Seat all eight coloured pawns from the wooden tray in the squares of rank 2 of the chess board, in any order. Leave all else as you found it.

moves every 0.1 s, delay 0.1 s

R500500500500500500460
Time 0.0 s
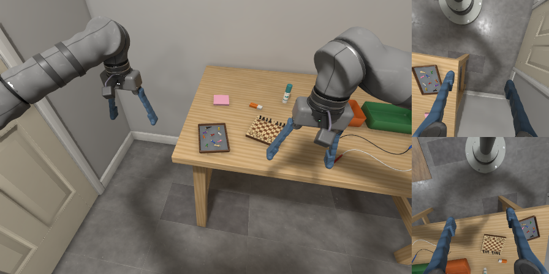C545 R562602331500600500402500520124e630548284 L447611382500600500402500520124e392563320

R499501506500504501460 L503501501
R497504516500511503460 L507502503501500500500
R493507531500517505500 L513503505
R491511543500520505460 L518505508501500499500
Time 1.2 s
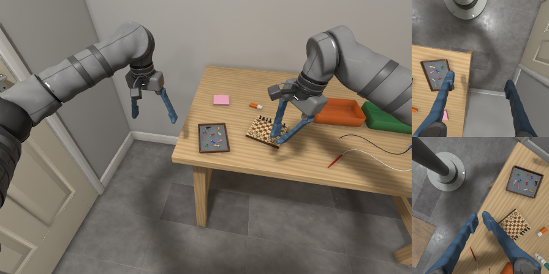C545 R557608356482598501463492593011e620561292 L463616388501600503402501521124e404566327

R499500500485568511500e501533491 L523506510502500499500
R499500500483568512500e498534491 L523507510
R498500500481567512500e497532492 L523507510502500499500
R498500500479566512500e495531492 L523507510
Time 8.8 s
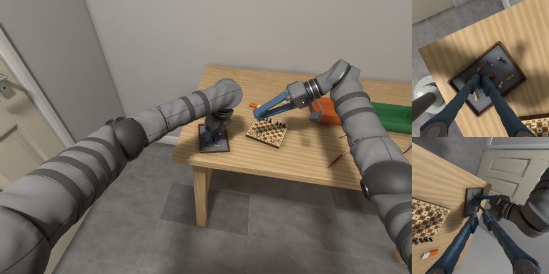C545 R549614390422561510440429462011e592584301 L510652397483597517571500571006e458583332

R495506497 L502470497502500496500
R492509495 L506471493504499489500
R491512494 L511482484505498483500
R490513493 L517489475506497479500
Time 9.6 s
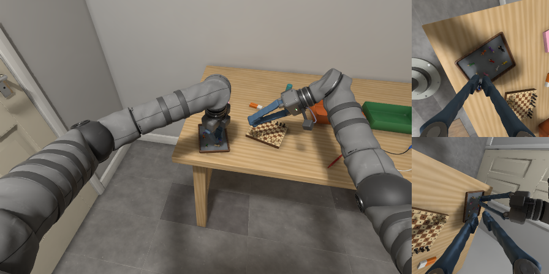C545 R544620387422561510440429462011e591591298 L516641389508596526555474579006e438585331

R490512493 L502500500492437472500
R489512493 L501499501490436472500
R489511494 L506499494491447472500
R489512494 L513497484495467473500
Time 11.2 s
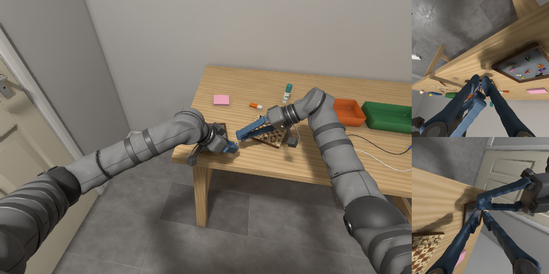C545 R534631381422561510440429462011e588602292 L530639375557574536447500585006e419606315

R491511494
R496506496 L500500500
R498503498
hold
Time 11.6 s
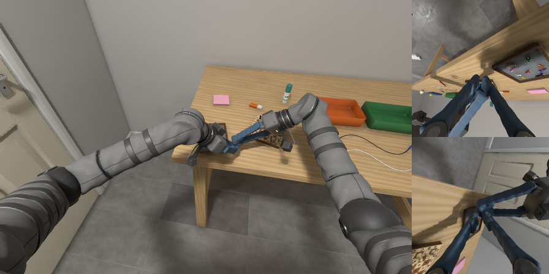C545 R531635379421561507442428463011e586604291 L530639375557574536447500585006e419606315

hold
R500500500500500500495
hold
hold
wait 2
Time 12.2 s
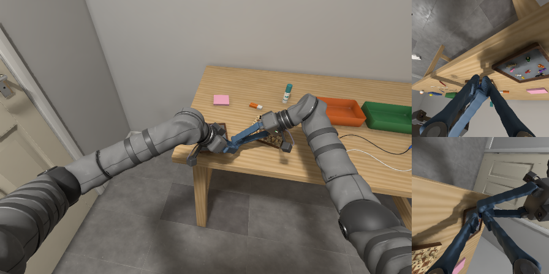C545 R530636379421561507441428463011e586604291 L530639375557574536447500585006e419606315

hold
hold
hold
L500500500500500500506
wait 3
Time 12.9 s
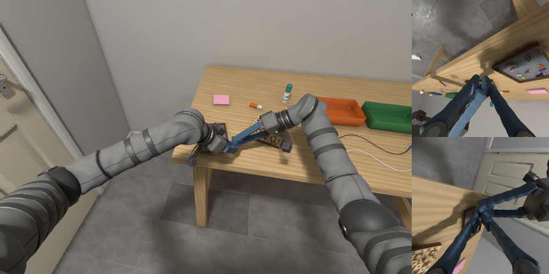C545 R530636379421561507442428463004e586604291 L530639375557574536447500585009e419606315

L495505497498500502500
L487513492496500506500
L484517490495500507500
L488512492
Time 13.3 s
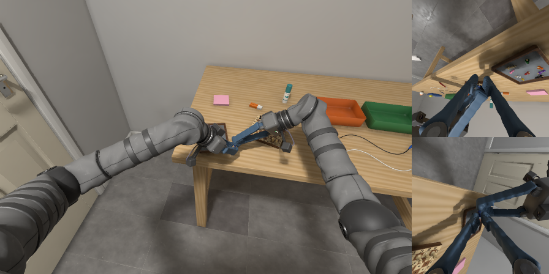C545 R530636379421561507441428463004e586604291 L529641374555576534447500585013e419605315

L494506496498500503500
hold
hold
hold
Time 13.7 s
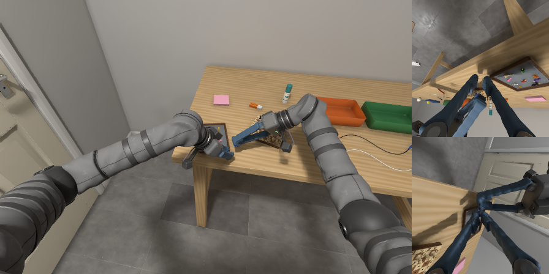C545 R530636379421561507441428463004e586604291 L525644372552579532447500585013e417605315

R511497505504498498500 L498500500499500502500
R524494511509495496500 L496500501498499503500
R542493519513493495500 L494500503497499504500
R551496521516491494500 L492500505497499504500
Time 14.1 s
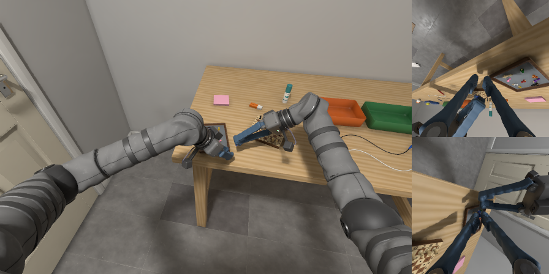C545 R533635380422562508441430459004e588602292 L525644372550581531447500585013e418604316

R541498517527482492500 L492500507497500504500
R524500510539471488500e513493499 L492499508497500505500
R507500504549462485500e511504493 L494499509496500505500
R502501501552458483500e511508490 L494499509496499505500
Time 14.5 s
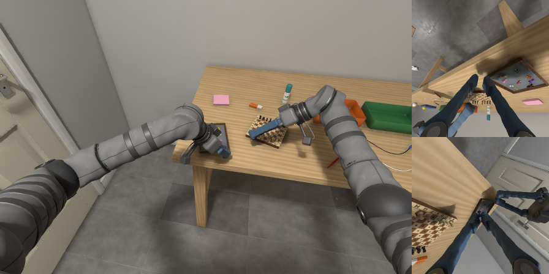C545 R547634386426566511446451431004e593595295 L522644374546584529446500584013e418602318

R501501501552456482500 L494500510496499505500
R501501501550455481500 L494500509497499505500
R500500501549454480500 L495500510497499504500
R501500500547453479500 L495500510497499504500
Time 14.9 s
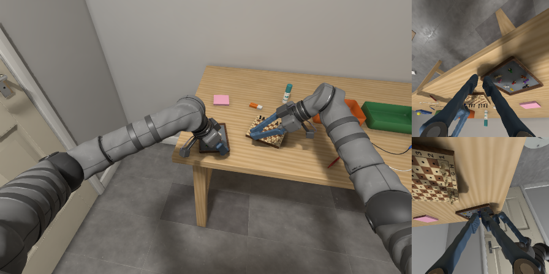C545 R548634386432572517480504402004e597597292 L521644377542587526446501584013e421599321

R501500500546452478500 L495499510497500504500
R501500500545452477500 L495499510497500505500
R501500501543451476500 L495500510497500505500
R501501501542450475500e513495496 L496500510497499505500
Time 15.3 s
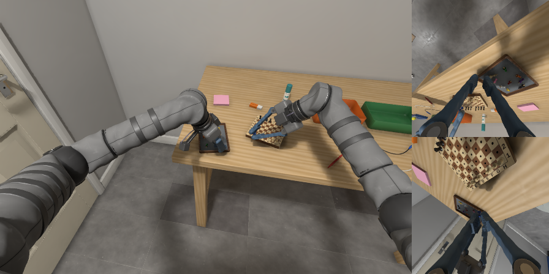C545 R548634386440577523538552424004e603596290 L519644380537590523445501584013e424596323

R501501501540449474500e511493498 L495500510497499505500
R501501500538448473500e512492498 L495500510497499505500
R501500500537447472500 L495500511497499505500
R501500501536447471500 L496500510497499504500
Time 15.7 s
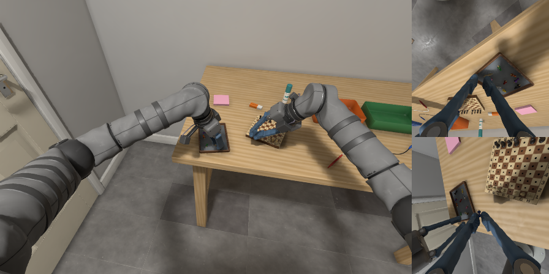C545 R548634386450581530585553498004e607593289 L517643384531593520444501583013e427593326

R501500501534446470500 L496500511497499504500
R502500501532446469500 L496500510497499505500
R502500500530446468500 L496500510497500505500
R501500500529445467500 L496500510497500505500
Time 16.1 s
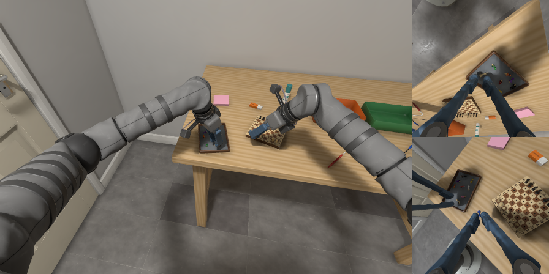C545 R549634387459584535576509565004e611588289 L516644387526595516443501582013e431591328

R502500500527445466500 L495501511497499505500
R501500501525445465500e505480506 L496501511497499505500
R501500501523445464500 L496500511497499505500
R501500500521444464500 L496501510497499504500
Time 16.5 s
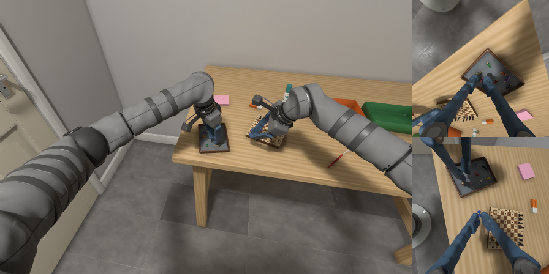C545 R549634387470586540517463592004e614581290 L514644391520597513443501582013e436588330

R501500500519443463500 L496500510497499504500
R502500500518444462500 L496501510497499505500
R502500501516444461500 L496501510497500505500
R505500502514446462500 L496501511497500505500
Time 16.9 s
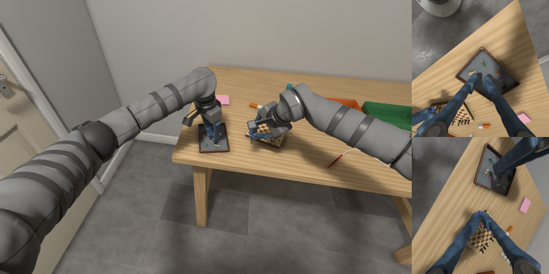C545 R549635387480587544442453567004e615573293 L513644394515598509442501581013e441585332

R523500509510458469500 L496502511497499505500
R543502517506472478500 L496502511497499505500
R559504523503484485500 L497502510498499505500
R563506524503488488500 L497504510498499505500
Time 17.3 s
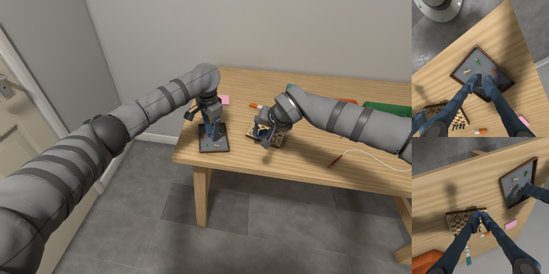C545 R555635389489587548405477520004e615564295 L512645398510599505442501581013e449581333

R554510520503489489500 L497505509498499505500
R542513515503490489500 L497505508497500505500
R525516509501493492500 L497506506497500505500
R511515505e498510500 L498505504497500504500
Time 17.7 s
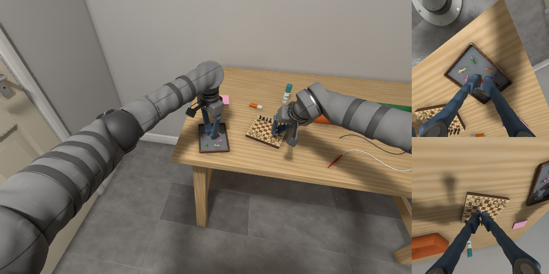C545 R574638396494587549401490506004e618563293 L511646401504600502441501581013e457578334

R503511502 L499504502499499503500
hold
R500501500501500500500
hold
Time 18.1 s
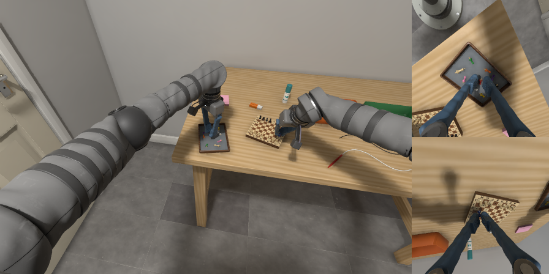C545 R577642398496587549400494503004e617566293 L510648402500600500440500580013e463576333

hold
hold
R500506500 L499504501500501500500
R500511500 L498508501
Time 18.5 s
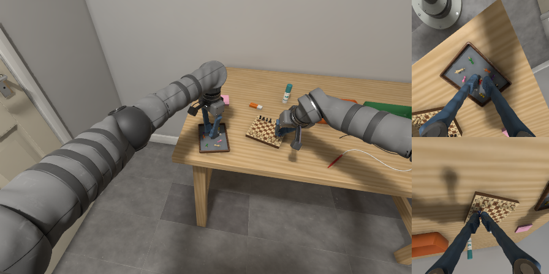C545 R577642397496587550400494503004e618566293 L510648402500600500440500580013e463576334

R500513500500499500500 L499512501
R499510501 L500512501
R500507500 L500510501
R500505500 L500507500
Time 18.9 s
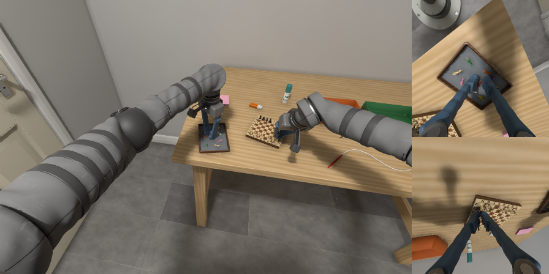C545 R577645397495587550400494502004e617568293 L510651403500600500441500581013e464577333

R500504500 L500506500
L500506500
hold
hold
